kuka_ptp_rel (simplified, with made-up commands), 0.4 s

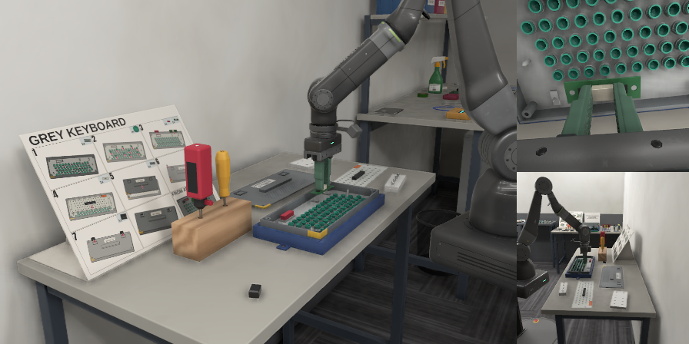R joints -41 31 101 0 47 27, 414 224 73, 0 0 -100, -24 97 0, 21. Torso joints 424. Base. Camera -374 1085 448, 74 -61 -28, -64 -77 -2

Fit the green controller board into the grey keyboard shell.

PTP_REL {A1 4.45, A2 2.54, A3 -1.13, A4 -0.01, A5 -1.39, A6 -5.57}
GRIP(16.0)
